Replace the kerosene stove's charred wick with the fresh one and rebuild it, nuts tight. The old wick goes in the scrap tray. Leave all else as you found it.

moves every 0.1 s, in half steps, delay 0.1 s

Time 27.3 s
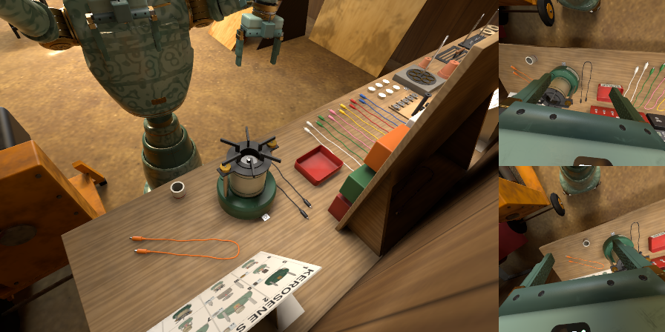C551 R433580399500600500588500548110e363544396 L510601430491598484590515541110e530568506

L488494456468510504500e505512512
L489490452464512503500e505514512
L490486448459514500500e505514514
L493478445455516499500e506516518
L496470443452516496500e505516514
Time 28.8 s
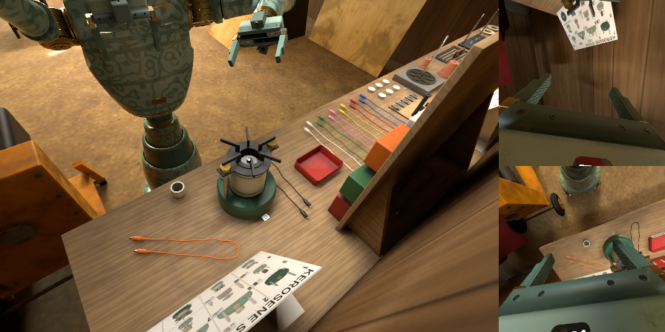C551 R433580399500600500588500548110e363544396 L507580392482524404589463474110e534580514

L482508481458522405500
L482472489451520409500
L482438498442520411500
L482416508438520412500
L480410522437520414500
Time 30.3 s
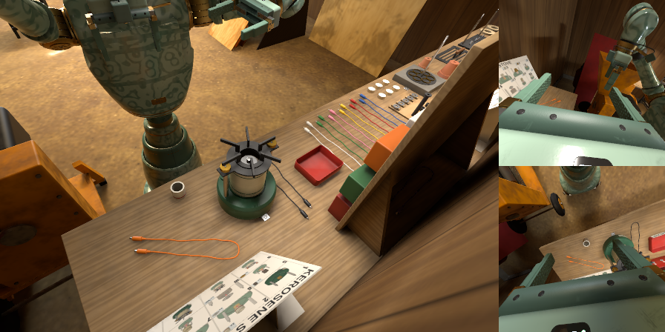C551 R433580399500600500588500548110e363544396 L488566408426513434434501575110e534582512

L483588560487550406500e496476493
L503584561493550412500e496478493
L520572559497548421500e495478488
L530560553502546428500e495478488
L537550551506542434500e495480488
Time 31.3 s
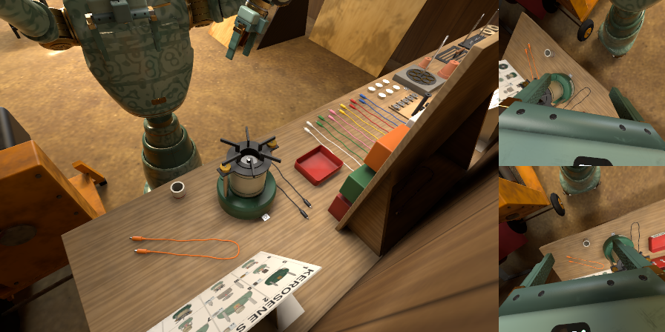C551 R433580399500600500588500548110e363544396 L497598435468593482543531585110e532573510

L528500530512518470500e496488493
L524498527511514474500e495486495
L519496521509512480500e497490497
L516494518508510484500e497490497
L513494516508508485500e497492495
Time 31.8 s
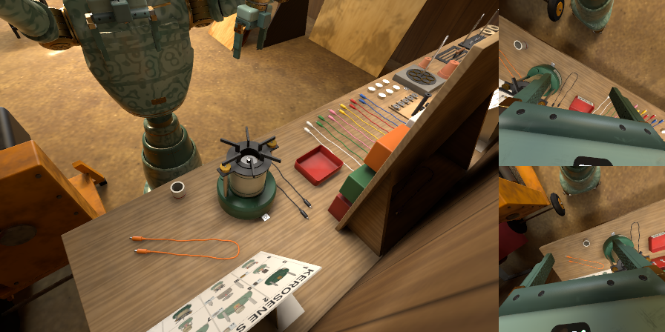C551 R433580399500600500588500548110e363544396 L505598442491599495561510578110e531570509

L509494513507506489500e497492495
L506496510504504493500e499496498
L504498507503502495500
hold
hold
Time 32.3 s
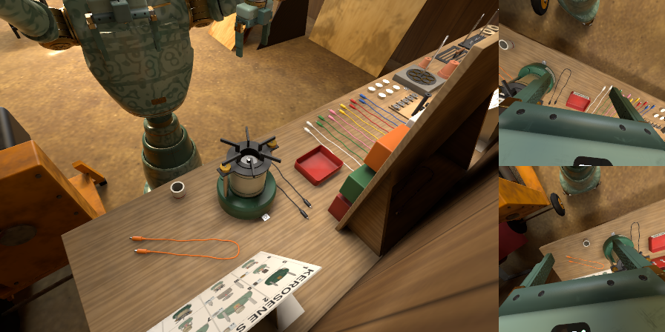C551 R433580399500600500588500548110e363544396 L507597445500600500566500575110e531568509

hold
B501500500
B503500501
B506500502
B509500503
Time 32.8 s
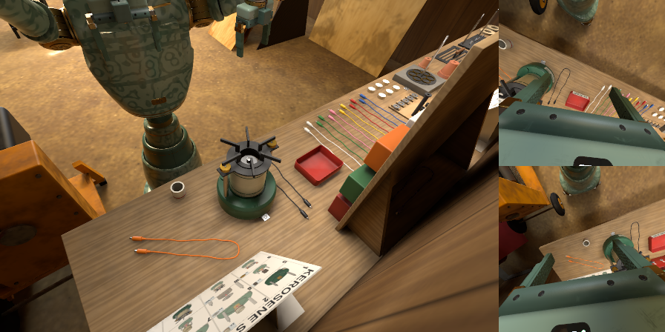C551 R434580399500600500588500548110e364544395 L508597445500600500566500575110e531568508

B511501504
B514501505
B516501506
B519501507
B521501507
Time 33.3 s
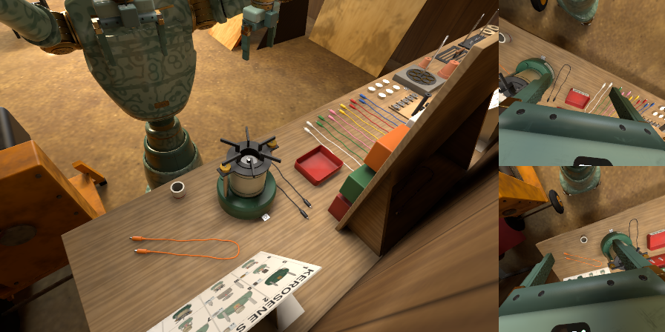C551 R439580394500600500587500549110e369544389 L512597441500600500565500576110e534568505

B523501508
B524501508
B526501509
B528501510
B528501510
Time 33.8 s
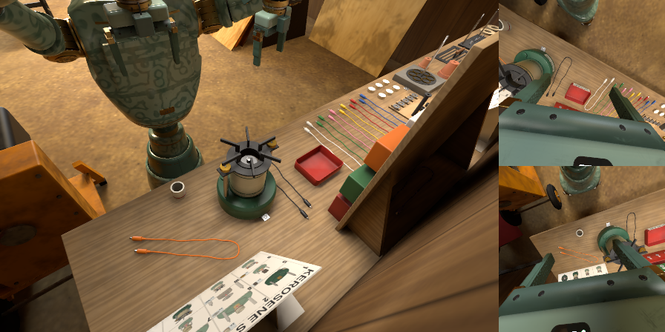C551 R449580384500600500585500552110e378544378 L521596434500600500562500579110e540568499

B528501510
B530501510
B529501510
B529501510
B528501510
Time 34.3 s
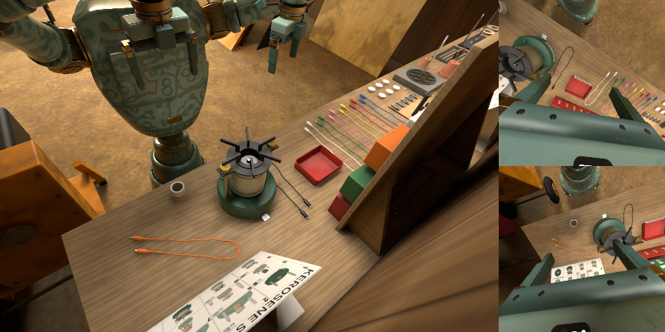C551 R461580372500600500583500555110e391544364 L531597425500600500559500581110e548568491

B528502510
B527502509
B526501508
B524501508
B522501508
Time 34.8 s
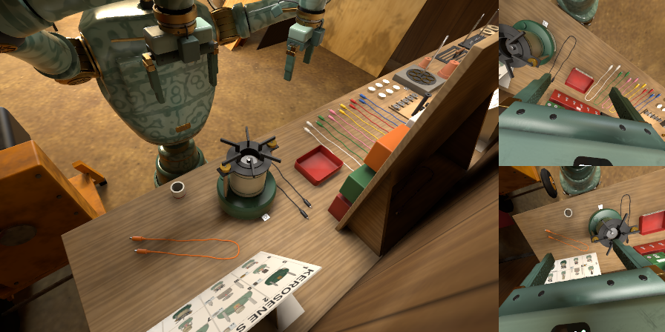C551 R473580363500600500581500558110e403544352 L541597417500600500556500583110e556568484

B520501507
B518500506
B515500505
B513501505
B510501504
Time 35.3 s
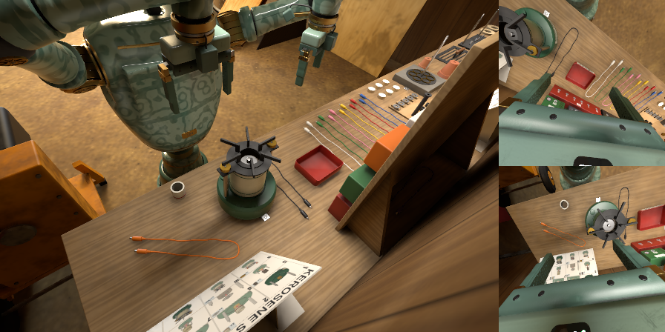C551 R481580356500600500580500560110e412544343 L547597413500600500554500584110e561568479

B507500502
B504500501
hold
hold
hold
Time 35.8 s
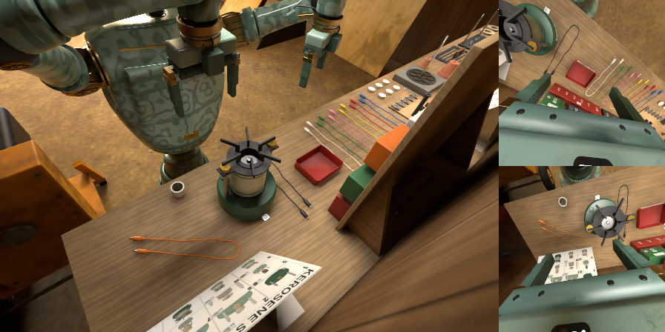C551 R483580354500600500580500561110e415544340 L550597411500600500554500584110e563568477

hold
hold
R500500500500504500460
R505506505500524500460
R510514509500548500460
R517522513500572500460
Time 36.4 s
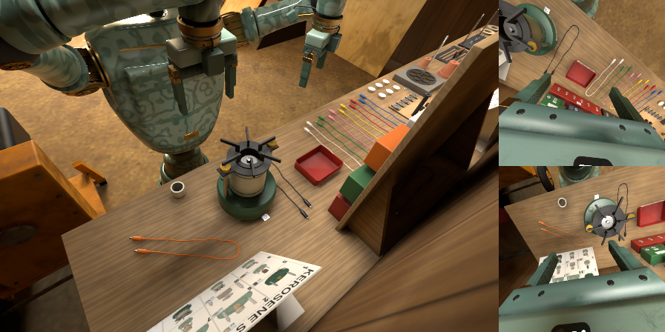C551 R484581355500600500584500555080e415544340 L550597411500600500554500584110e563568477

R521526514500590500460
R523528514500596500460
R523528516500598500500
R523528516500598498500
R523528514500596498500
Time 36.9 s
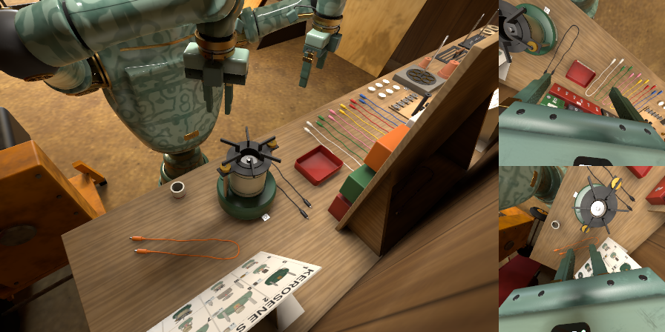C551 R489588358499600500598501479028e421548340 L550597411500600500554500584110e563568477

R523528514500598500500
R523526516500598500500
R523526516500598500500e528528497
R523528514500598498500
R523530514500598500500
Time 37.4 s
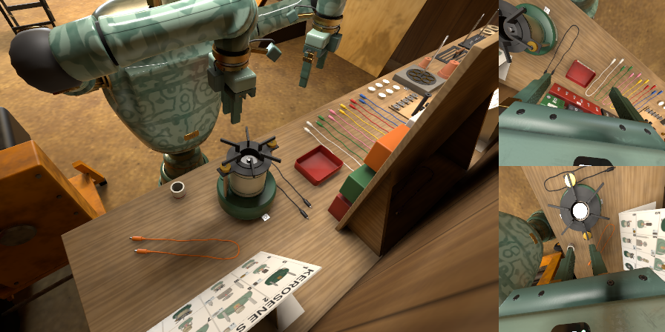C551 R496595362500600500545500411028e428554339 L550597411500600500554500584110e563568477

R521528514500598500500
R523528516500598500500
R523528516498598500500
R523528516500598500500
R523528514500598500500
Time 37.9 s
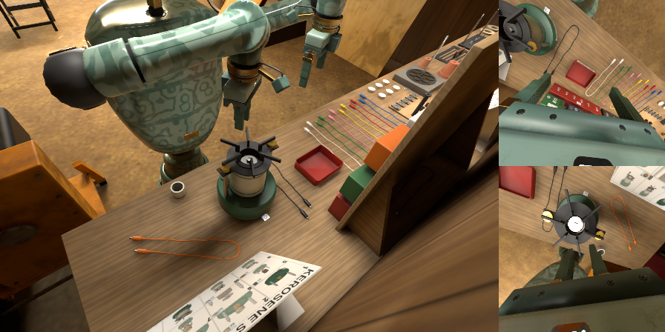C551 R502603366500600500458500409028e436561340 L550597411500600500554500584110e563568477

R523528514500598500500e528534505
R523526514500598500500e526538504
R523528516500598500500
R521528514498596500500
R521528516498598500500
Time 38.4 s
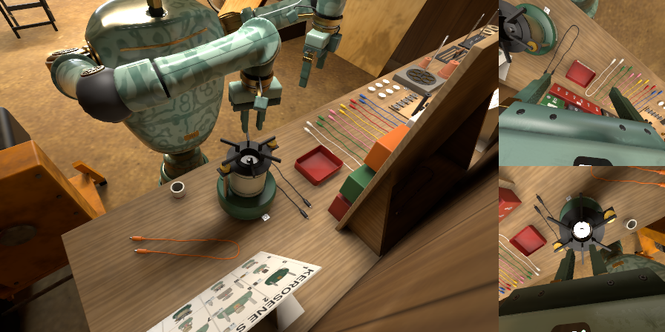C551 R509611369500600500403500477028e443570342 L550597411500600500554500584110e563568477

R523528516500598500500
R523528514500598500500
R521528514500594500500
R517522513500578498500
R512516509500556498500
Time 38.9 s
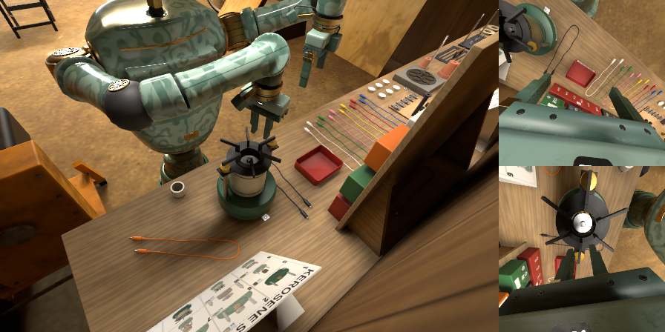C551 R515618373499600500421499561028e450578345 L550597411500600500554500584110e563568477

R505508505500530500500
R501502502500510500500
hold
hold
hold
hold
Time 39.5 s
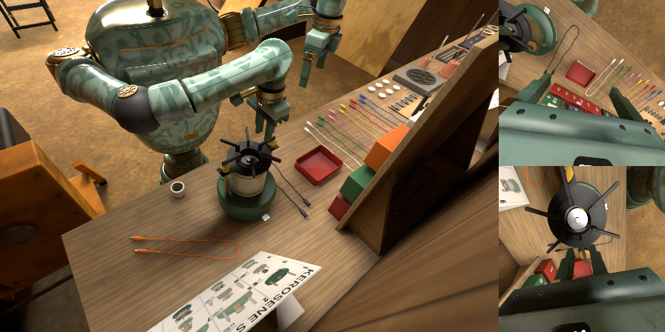C551 R517620374500600500440500580028e451580346 L550597411500600500554500584110e563568477

R498514500
R498532500
R500542500
R500542500
R500540502
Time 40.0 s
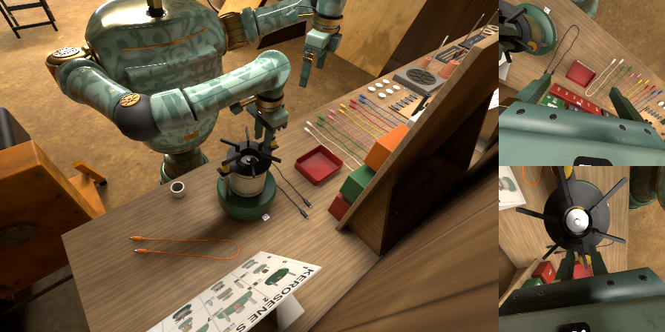C551 R517627374500600500440500580028e451584345 L550597411500600500554500584110e563568477

R500536502e502532499
R500520500
R498506500
hold
hold
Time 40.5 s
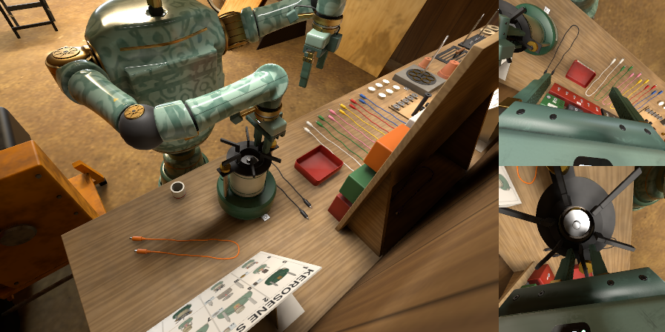C551 R517633374500600500440500580028e451590344 L550597411500600500554500584110e563568477

R500498500500500500472
hold
hold
hold
R500496502 L497502497500500500460
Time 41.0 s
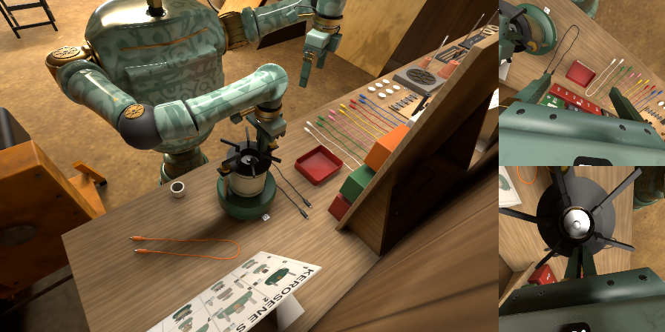C551 R517633374500600500440500580006e451590344 L550597411500600500554500584110e563568477

R500472502 L487512486500504500460
R494446499 L476526473500508500460
R468440490498504500500 L465542458500510500471
R437450478500512500500 L455554448500512500500
R413474468500516500500 L449558442498514500500
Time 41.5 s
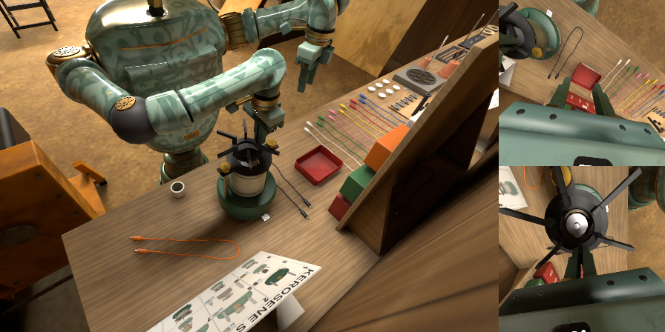C551 R513624373501600500441501581006e449585343 L544604405500600501559500581042e564570472

R400496464500518502500 L449558440498514500500
R395510465499520504500 L451558442500516500500
R397516468501520504500 L453560443500516500500
R403532469501518502500 L453558443498514500500
R411550469500518502500 L454554445498514500500
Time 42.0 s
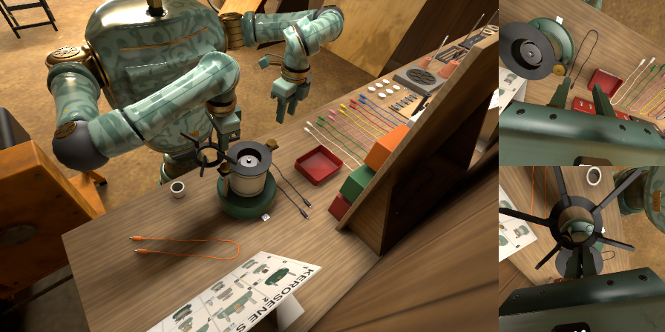C551 R487625364501600500456500590006e429587328 L531620389500600501569499572042e564576454

R418566473500516502500 L462546455498512500500
R425574477499514504500 L473532468498508500500
R429578478499514504500 L485516484
R429578478500514502500e418558490
R429578478500512502500e418560498
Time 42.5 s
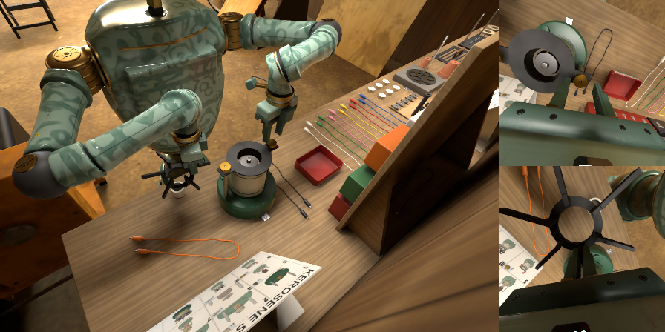C551 R467644357501600500469500595006e408601320 L524629380501600500574499567042e561581442

R429578478500512502500e415550503
R431576479500514502500
R431576479500514502500
R432576477500512502500
R433574479500512502500
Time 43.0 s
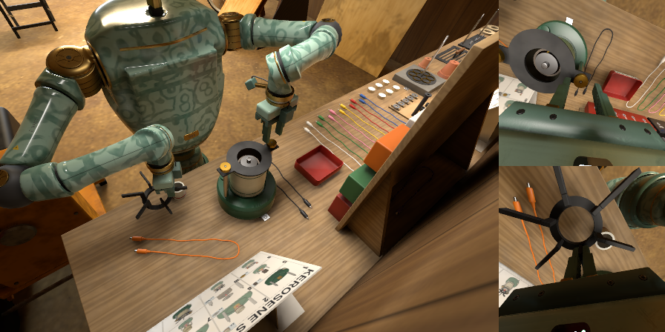C551 R449665351501600500480500598006e384615322 L524629380500600500574500567042e561581442

R444560484500510502500
R458544487500508502500
R477522492
hold
hold
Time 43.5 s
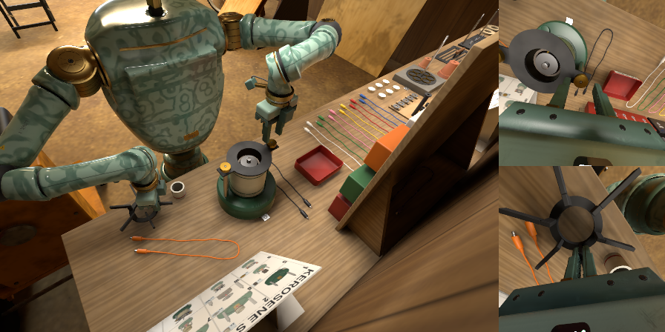C551 R438678347500600500487500599006e368619327 L524629380501600500574500567042e561581442

hold
hold
hold
R500508502
R500516502
R500520502
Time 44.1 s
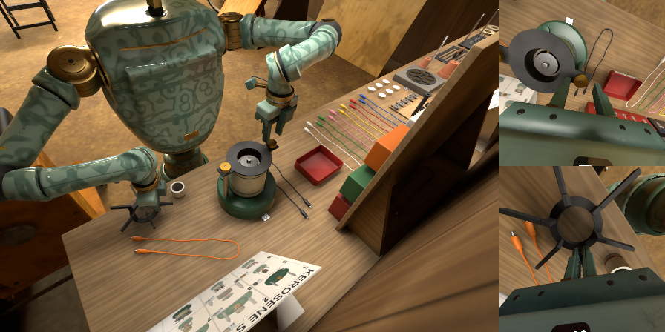C551 R438679347500600500487500599006e369619327 L524629380501600500574500567042e561581442

R498518500
R498510500
R500502502500502500522
hold
hold
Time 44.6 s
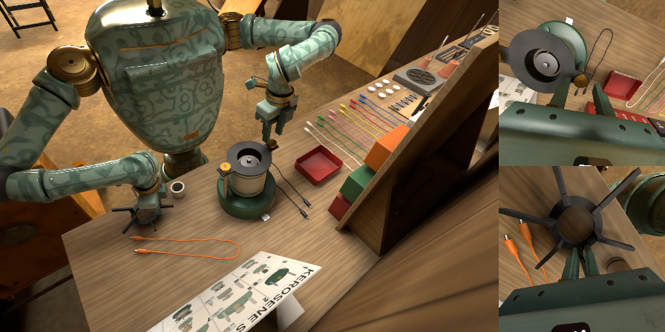C551 R438682347500600500488500599026e368621328 L524629380501600500574500567042e561581442

hold
R498496500
R498472500
R502444500
R510418502
R522406503
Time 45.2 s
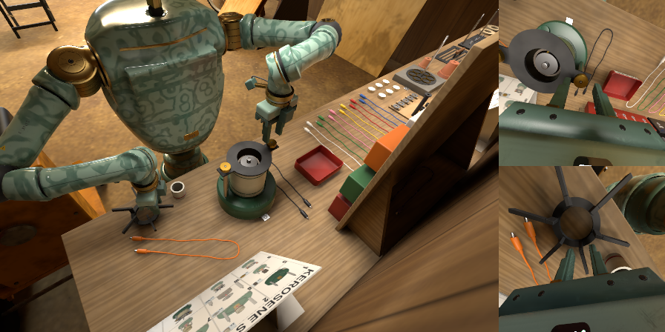C551 R438677347500600500488500599028e369619327 L524629380501600500574500567042e561581442

R544408507
R567420511502500500514 L500500500
R581428512e601466476
R585430513e605462483
R585432513
